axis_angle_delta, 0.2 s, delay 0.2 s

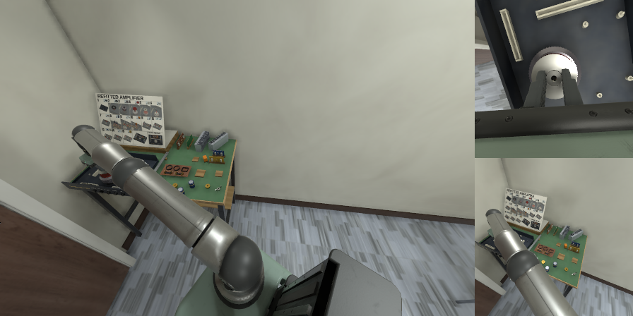R 835 60 104, 30 11 -95, 33 -94 0, 21. Camera -18 85 687, 43 -57 -70, -80 -60 0

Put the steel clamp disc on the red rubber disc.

position: 0.0 0.0 -2.0; gripper: 0.1
